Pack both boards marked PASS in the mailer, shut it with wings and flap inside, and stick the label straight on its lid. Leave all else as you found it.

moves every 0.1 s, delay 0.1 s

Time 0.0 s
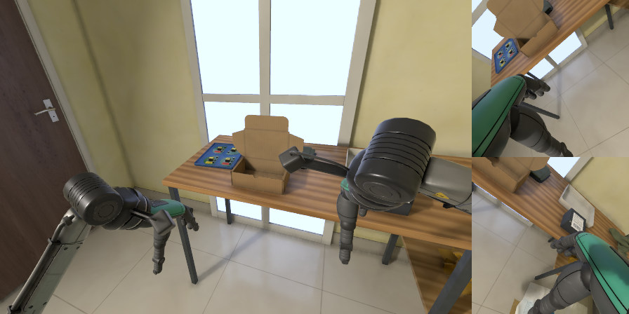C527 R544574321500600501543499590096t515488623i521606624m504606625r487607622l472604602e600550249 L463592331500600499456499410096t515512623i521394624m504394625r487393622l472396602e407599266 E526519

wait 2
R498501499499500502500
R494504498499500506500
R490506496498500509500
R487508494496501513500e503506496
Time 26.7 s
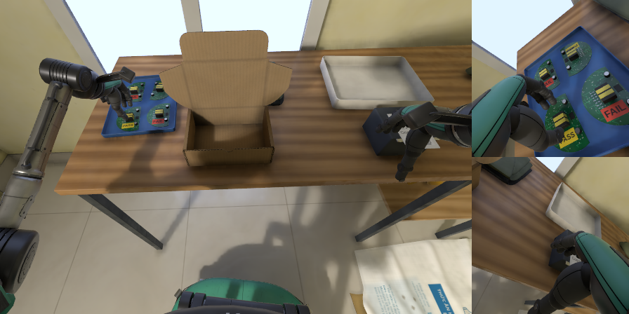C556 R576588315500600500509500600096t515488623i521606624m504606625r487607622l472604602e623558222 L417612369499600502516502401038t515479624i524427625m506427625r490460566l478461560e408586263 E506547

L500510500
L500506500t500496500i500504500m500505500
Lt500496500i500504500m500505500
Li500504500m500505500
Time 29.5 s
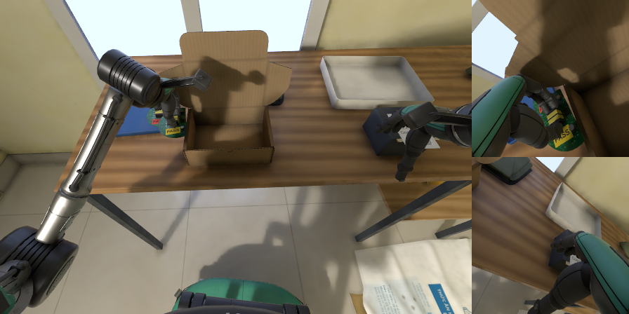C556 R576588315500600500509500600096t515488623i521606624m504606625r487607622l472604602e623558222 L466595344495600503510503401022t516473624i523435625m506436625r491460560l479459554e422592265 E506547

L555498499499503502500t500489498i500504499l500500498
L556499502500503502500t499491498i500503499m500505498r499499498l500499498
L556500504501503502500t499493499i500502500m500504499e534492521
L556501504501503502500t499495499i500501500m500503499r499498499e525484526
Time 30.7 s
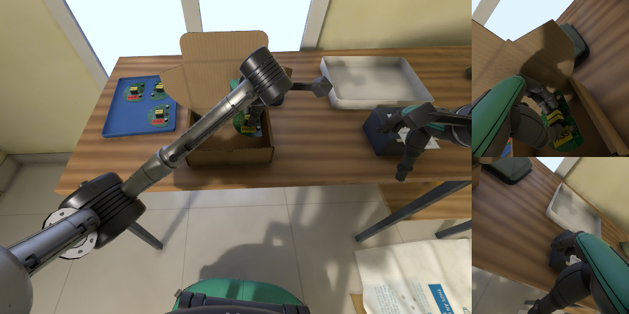C556 R576588315500600500509500600096t515488623i521606624m504606625r487607622l472604602e623558222 L507596346488599504502505400024t515474625i524435625m506436625r490459562l479461557e445584282 E506547

L500528498t501486496i499506499l500500498
L500539499t501490497i499504499m500506498r500500497l500500498
L499543500t500493498i500503499m500505498r500499497l500499498
L500534499t500496499i500502500m500504499
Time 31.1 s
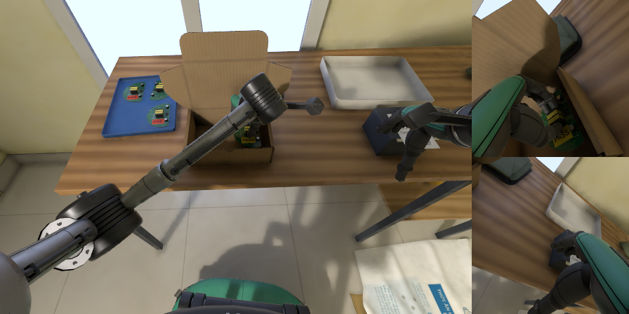C556 R576588315500600500509500600096t515488623i521606624m504606625r487607622l472604602e623558222 L507609345488599504502504400022t515472624i523435625m507436626r490459560l479460554e444588279 E506547

L500520499t500496499m500503499r500499499
L500507500t500498500i500501500m500501500
Lt500499500i500500499m499500500r500501501l500501501
Lt500501500i500499500m500499500
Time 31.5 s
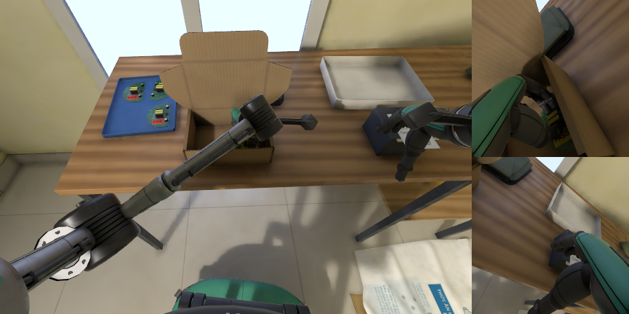C556 R576588315500600500509500600096t515488623i521606624m504606625r487607622l472604602e623558222 L507616345488599504502505400025t515474625i524434625m506435626r490459559l478460554e442590276 E506547

Li500498500m500498500
Lt500502500i500497500m500497500
Lt500504500i500496500m500496500
Lt500507500i500492500m500490499r500500502l500500502
Lm500492499r500501504
Lr500501504
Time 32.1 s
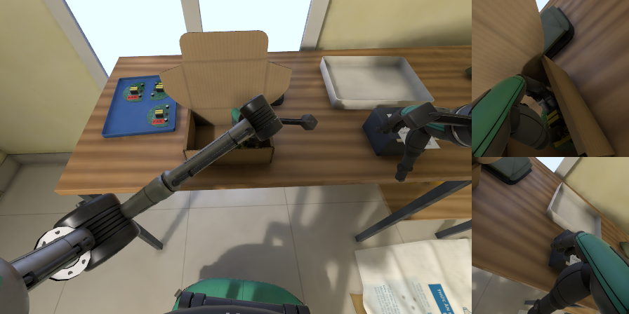C556 R576588315500600500509500600096t515488623i521606624m504606625r487607622l472604602e623558222 L507616345488599504502505400033t515478624i524430625m507430626r490459560l478460554e442590276 E506547

Rt500501500i500499500m500499500r500499500l500499500 L500499500r500500504l501500502
R494500503500497500500t500506501i500494501m500493500r500493500l500495503 L500493500r500500502
R486501507500492500500t500511501i500489501m500488500r500488500l500492504 L499484499t500498500m500501500r500500503l501501503
R476503512500487500500t500515501i500486501m500488500r500488500 L487477497t500496500r500500501e488497504
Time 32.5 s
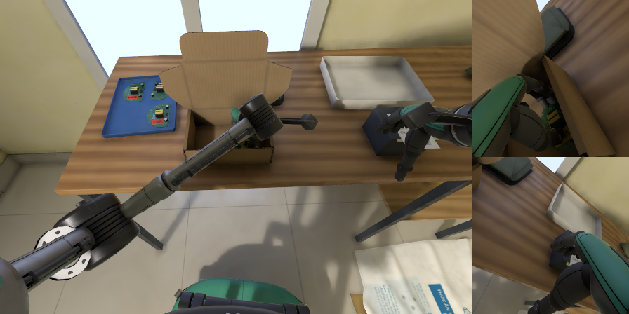C556 R575588315500600500508500600096t515490623i521603625m504604625r488605622l472603603e622559223 L507615345488599504502505400042t515482624i524425625m506424625r490460564l479460557e442590276 E506547

R467505516500484501500t500513500i500488500m500488500r500488500l501493503 L469474493500500499500t500499500r500500501e473498500
R460505519500482501500t500512500i500489500m500488500r500488500l501494503 L455476491500500498500t500497500i500501500m500501500
R457504520500481501500t500513500i500489500m500488500r500488500l500490503 L449479490t500501500m500501500
R458504519501481501500t500514500i500488500m500488500r500488500l500486502 L447483492499500499500m500501500
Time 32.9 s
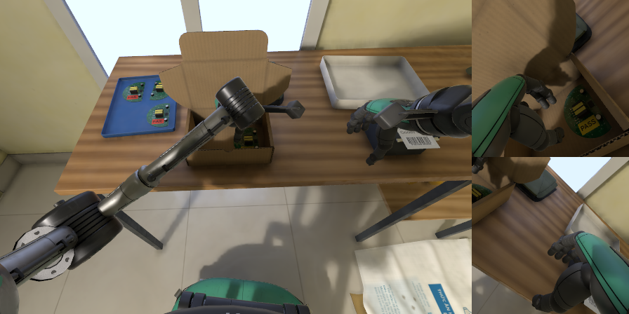C556 R562590322500600499485501599067t515506624i521587625m504588625r488588622l472594607e617566234 L496605343490599505502505400039t515479624i524425625m506425625r490460566l479461559e433589275 E506547

R462505518501482501500t500511500i500488500m500488500r500488500 L447485494499501498500
R468505516501482501500t500501500i500499500m500499500r500494500l500492499 L447486497
R472504513501482500500t501509498i500495499m500497499r500495500l500494499 L447487500499500499500
R476503511501482500500t500501500i500497500m500497500l500500499 L447490506499500498500e463487484
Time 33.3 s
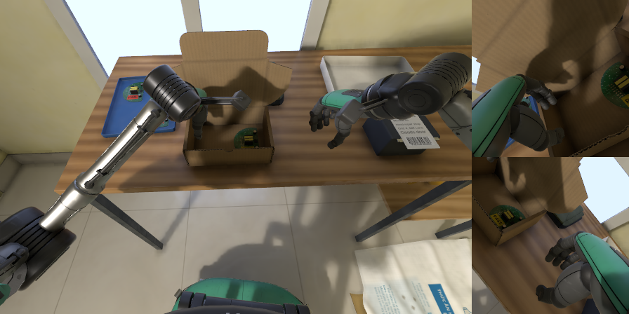C556 R544592330500600499455500589043t515518624i521576626m504577625r488574622l473578610e607574250 L471597340493600505501505400039t515480624i524426625m506426625r490460566l479461559e412587266 E506547

R479503510500482501500t500503500l500497500 L447492512499500498500
R482502510500482501500t499500500i500499500m500500501 L450496520499500498500
R483502509500482501500t501515497i500493498m500497499 L456499529500500498500
R485502508500482501500t500499500i500499500m500499500 L464503538500500498500
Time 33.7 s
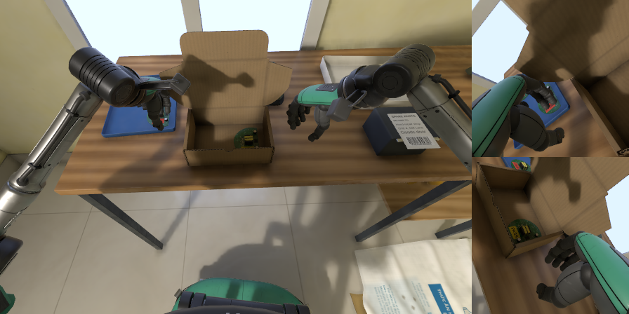C556 R535593335500600499432500573035t515523624i521571625m504573626r488572622l473574609e601574258 L449595347496600503501503400039t515480624i524426625m506426625r490460566l479461559e400581261 E506547

R486502507501482500500t500506499i500496499m500496499 L472506545500500498500
R487502507501482500500t499493502i500504501m500500501 L480509549500500498500
R488502506500482501500 L487510551
R489501505500482501500i500503501m500501500 L492511552501500499500
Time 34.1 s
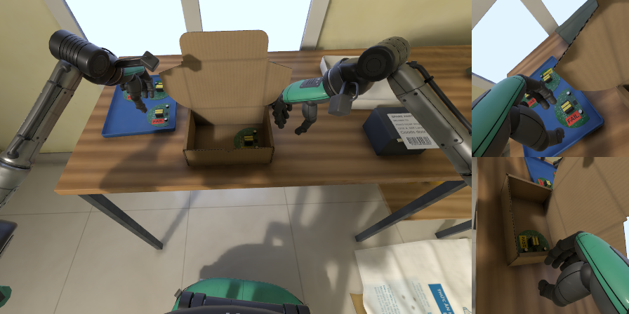C556 R529594338500600500415500552029t515526624i521569625m504571625r488572622l473574609e596574264 L437598367499600502501502400039t515480624i524426625m506426625r490460566l479461559e404578271 E506547

R489501505500482500500 L495512552
R490502505500481500500 L496511553501500500500
R490501505500481501500 L497511553
R491501504500482501500 L499509547
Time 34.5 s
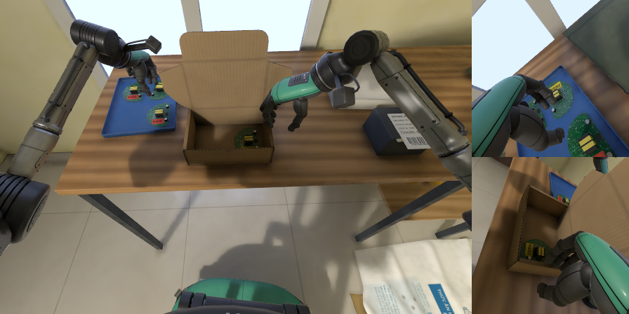C556 R525595340500600500404500529033t515523625i521571625m504571625r488572622l473574609e592572269 L435603387501600501501501400039t515480624i524426625m506426625r490460566l479461559e413574282 E506547

R491501503500483500500 L500507537
R494500502500488500500 L500504523
R497499501
R499499499500499500500 L501499501
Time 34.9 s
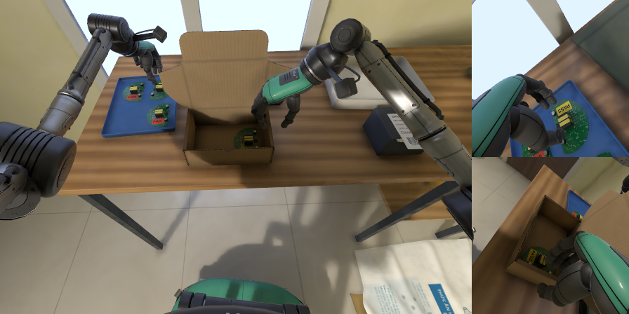C556 R521595342500600500400500505033t515523625i521571625m504571625r488572622l473574609e586570275 L433606403501600502501502400039t515480624i524426625m506426625r490460566l479461559e424564294 E506547

hold
R500500500
hold
hold
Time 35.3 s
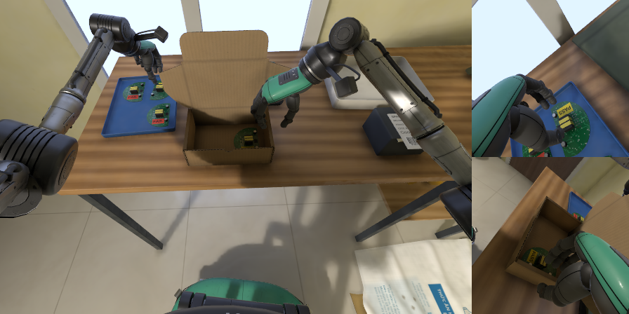C556 R521595342500600500400500505033t515523625i521571625m504571625r488572622l473574609e586570275 L434606403500600503501503400039t515480624i524426625m506426625r490460566l479461559e424565294 E506547

L501500500
hold
hold
L500507500500501500500
L500516499
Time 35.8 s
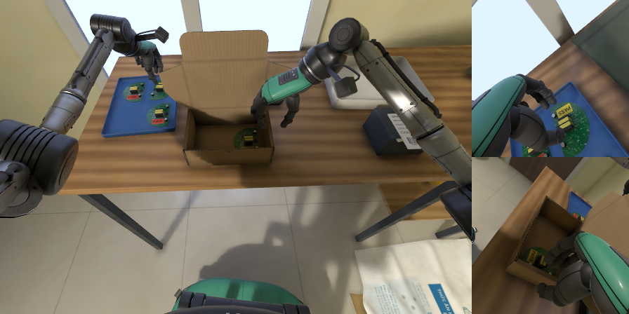C556 R521595342500600500400500505033t515523625i521571625m504571625r488572622l473574609e586570275 L434606403500600503501503400039t515480624i524426625m506426625r490460566l479461559e424565294 E506547

L500521499500501500500
L500520499t500497500i500502500m500502500
L500515499t500495500i500504500m500505500
L500509499
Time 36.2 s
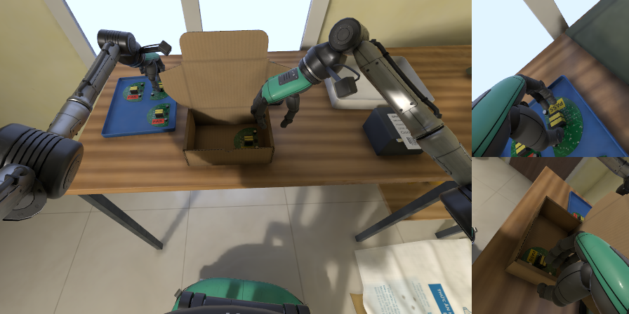C556 R521595342500600500400500505033t515523625i521571625m504571625r488572622l473574609e586570275 L434615403500600503500503400037t515479624i524427625m506427625r490460566l479461559e425566294 E506547

L500503500t500495500i500504500m500505500
Lt500496500i500504500m500505500
Lt500496500i500504500m500505500
Lt500495500i500504500m500505500
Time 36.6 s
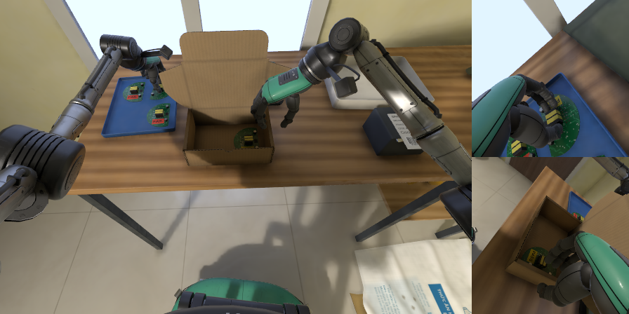C556 R521595342500600500400500505033t515523625i521571625m504571625r488572622l473574609e586570275 L434616403500600503500503400025t515473625i524432625m506434625r490460566l479461559e426567293 E506547

Lt500501500i500504500m500499500
L500498500
L500493500t501493498i500501500m500504499
L500487500t501484496i499503499m500508498r500500497l500499498
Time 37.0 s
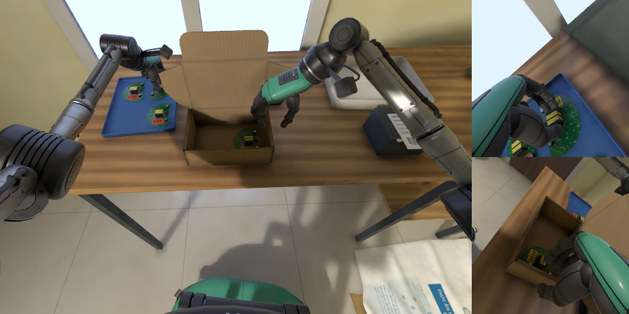C556 R521595342500600500400500505033t515523625i521571625m504571625r488572622l473574609e586570275 L434616403500600503500503400025t515475625i524436625m506434625r490460566l479461559e426567293 E506547

L499480499t502479494i499506498m499510497l501500497
L499476499t501482495i499507498r500500497
L500484500i499508497r500500497l501500498
L501494500r500500497l500500498
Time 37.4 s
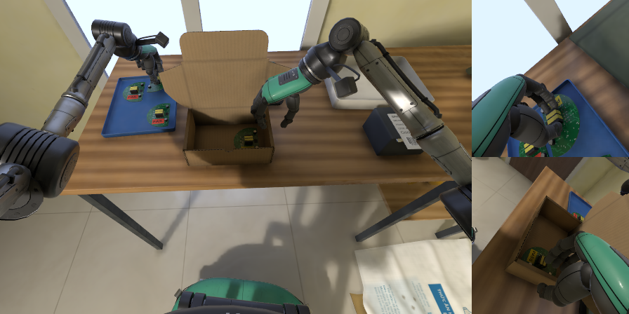C556 R521595342500600500400500505033t515523625i521571625m504571625r488572622l473574609e586570275 L434608403500600503500503400021t515471624i524435625m506435626r490460563l479461556e424566294 E506547

Li499508498r500500497l500500498
hold
L500499497t501487497i499506499m500507498r500500498l500500499
R499499500500497500500 L503496487t500496499i500502499m500502499r500499500
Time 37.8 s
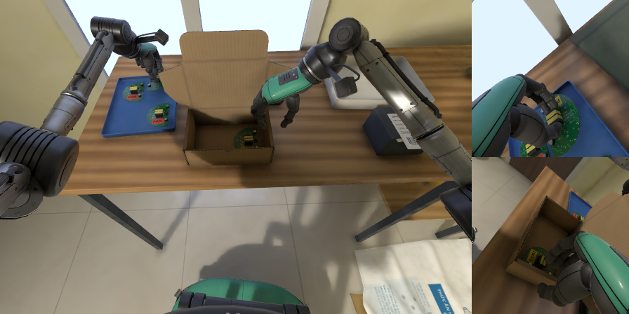C556 R521595342500600500400500505033t515523625i521571625m504571625r488572622l473574609e586570275 L434607402500600503500503400021t515471624i524435625m506435626r490460560l479461554e424566293 E506547

R498500501500495500500 L505492474t500499500i500500499m500501500r500500501l500500501
R498500501500495500500 L506489461t500499500m500501500
R498499501501495500500 L507489451t500499500m500501500e470521467
L508491446i500501500
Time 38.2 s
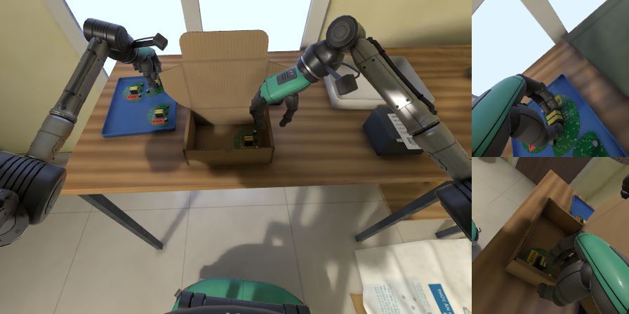C556 R520595342500600500400500498033t515523625i521571625m504571625r488572622l473574609e584569277 L437603387500600504500504400024t515473625i524434624m506435626r491460561l479461555e414575282 E506547

R499500500500499500500 L508492446
R500500500 L509493446t500497499
L510493446499500501500m500501499
L513494447t500496499
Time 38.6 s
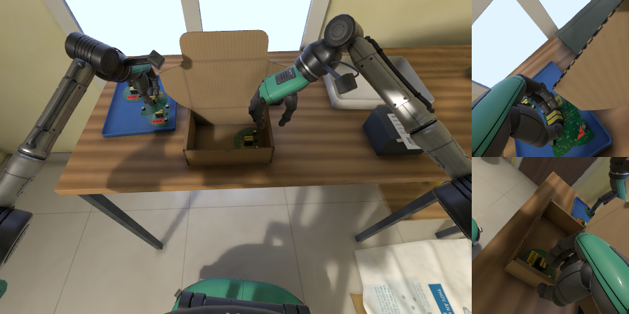C556 R520595342500600500400500497033t515523625i521571625m504571625r488572622l473574609e584569277 L441600364499600504500504400024t515473625i524434625m506434626r491460561l479461555e403580267 E506547

L518493450i500502500m500502499
L529492457498500501500
L539492465499499502500t500496499
L548493479499499503500i499502500
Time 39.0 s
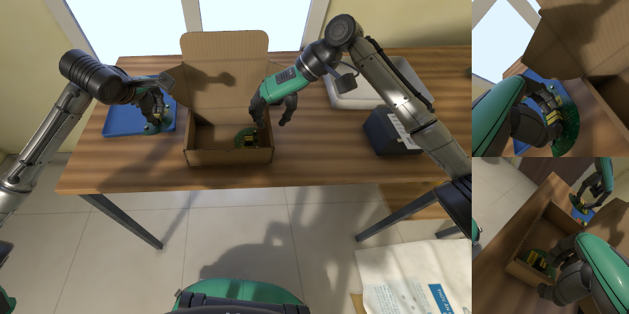C556 R520595343500600500400500497033t515523625i521571625m504571625r488572622l473574609e584569277 L450597347498600504500504400024t515473624i524434625m506435626r491460561l479461555e401582260 E506547

L553493491499499503500t501495499
L555496500499499503500
L554499503500499504500i500502499m500503499
L546501504t500495499
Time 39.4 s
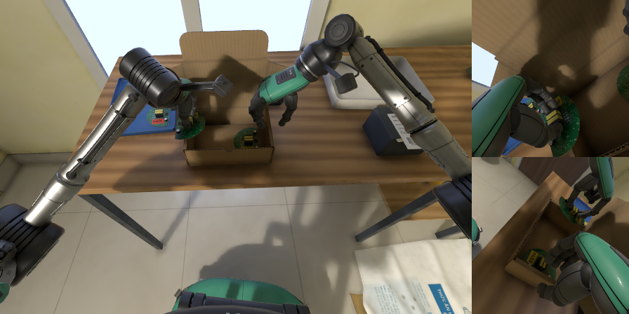C556 R520595342500600500400500497033t515523625i521571625m504571625r488572622l473574609e584569277 L472595343493600503502503400023t515472624i523434625m506435626r491460561l479461555e414586269 E506547

L535502503500500502500i500503499
L519502501t500494499
L506500500m499503499
hold
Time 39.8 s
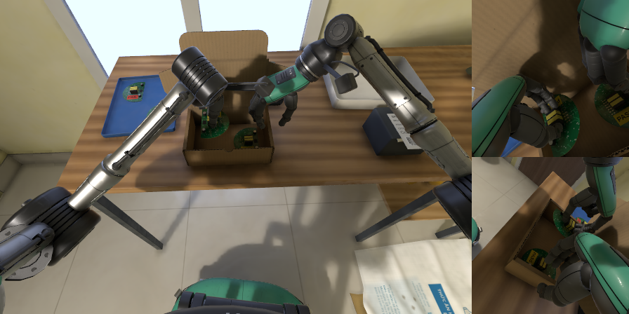C556 R520595342500600500400500497033t515523625i521571625m504571625r488572622l473574609e584569277 L485596344490599503502503400023t515472624i524434625m506435626r491460561l479461555e426586276 E506547

Lt500494499
hold
Lt500493499
L500509499i499503499
L500524499t500493498m501504499
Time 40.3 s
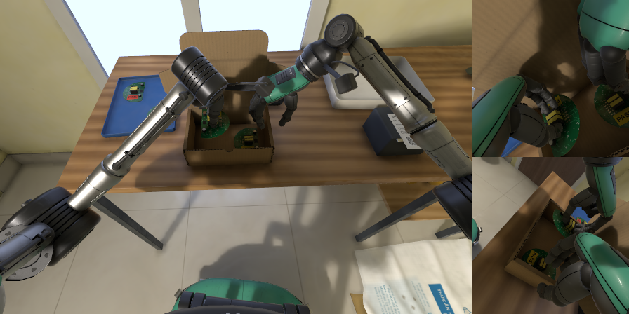C556 R520595342500600500400500497033t515523625i521571625m504571625r488572622l473574609e584569277 L485596345490599503502504400023t515472625i524434625m505435626r491460561l479461555e426587276 E506547

L499537499500499500500e492507487
L499542500i500504499e492507486
L500536500e495506488
L500523499t501492498m500504499
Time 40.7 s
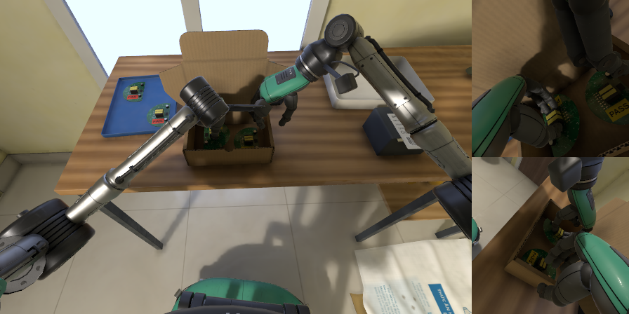C556 R520595342500600500400500497033t515523625i521571625m504571625r488572622l473574609e584569277 L485612344490599503503503400023t515472624i523435625m506435626r491460561l479461555e423590270 E506547

L500510500t501499498i500497499m500497499
L500502500t500505499i500490500m500490499r500500502l500500502
L500498500t500507499i500488500m500489499r500499504
Lt500508501m500491500
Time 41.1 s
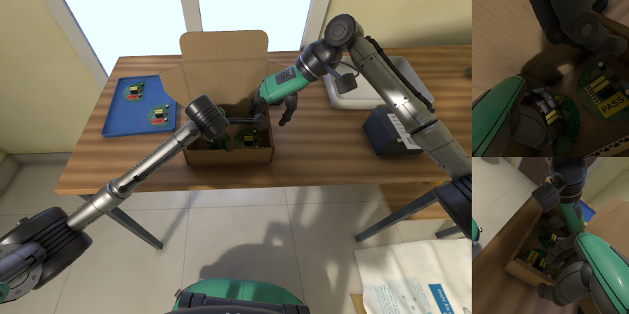C556 R520595343500600500400500497033t515523625i521571625m504571625r488572622l473574609e584569277 L485616344490599503503503400026t516473623i524431624m506432625r491460561l479461555e423590269 E506547

Lt500506501i500498501m500497501r500500502l500500502
Lr499500502
Lm500501500l500500502
Li500501500
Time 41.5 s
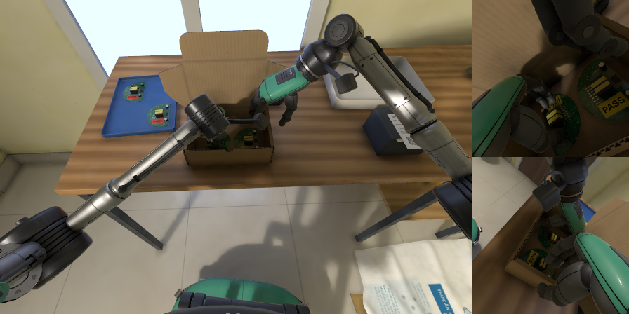C556 R520595343500600500400500497033t515523625i521571625m504571625r488572622l473574609e584569277 L485616344490599503503503400043t515481624i524424625m506424626r490460565l478461558e423590269 E506547

hold
L500495499
L500487499
L500474500502500500500
